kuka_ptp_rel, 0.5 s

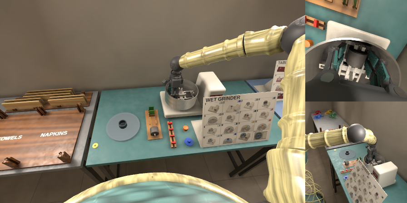R joints 113 35 43 95 -71 -56 -43, 791 -225 973, 1 1 -100, 100 -1 1, 63. Torso joints 764. Base. Camera 130 -10 1613, 68 -8 -72, -12 -99 0

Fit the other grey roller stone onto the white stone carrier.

PTP_REL {A1 0.95, A2 0.17, A3 0.03, A4 0.22, A5 0.61, A6 -0.65, A7 -0.30}
GRIP(68.3)
